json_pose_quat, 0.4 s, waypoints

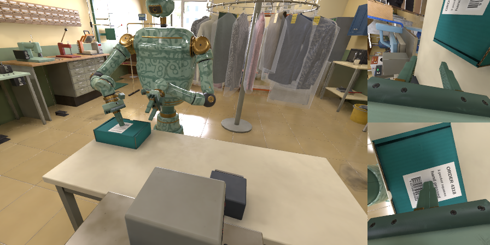R 475 -82 904, 12 37 -92, 99 -4 12, 0. L 439 62 962, 88 0 -47, -47 0 -88, 50. Base. Camera 1166 432 1328, -86 -22 -45, -26 96 2
{"right": {"position": [0.475, -0.082, 0.904], "rotation": [0.091, -0.700, -0.685, -0.178], "gripper": 0.000}, "left": {"position": [0.439, 0.062, 0.962], "rotation": [0.364, -0.605, 0.606, -0.366], "gripper": 0.050}, "base": [0.000, 0.000, 0.000]}

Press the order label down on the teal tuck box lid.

{"right": {"position": [0.469, -0.082, 0.909], "rotation": [0.091, -0.700, -0.686, -0.178]}, "left": {"position": [0.446, 0.073, 0.968], "rotation": [0.358, -0.610, 0.610, -0.356]}}
